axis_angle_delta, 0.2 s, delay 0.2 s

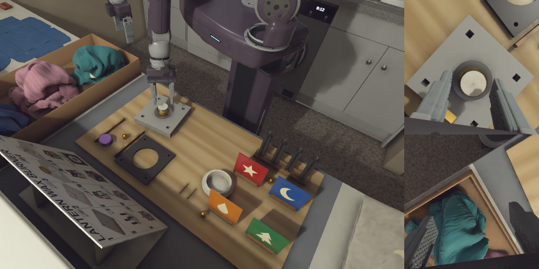R 313 -290 206, 0 0 -100, 0 100 0, 94. L 315 11 97, 16 29 -94, 87 -48 0, 50. Base. Camera 595 617 720, -39 -50 -78, -83 56 6

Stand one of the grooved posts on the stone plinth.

right position: 0.0 0.1 0.0; rotation: -0.95 -0.30 0.02 0.2
left position: -0.1 10.0 2.8; rotation: -0.47 0.19 0.86 11.9
base: 0.0 0.0 0.0
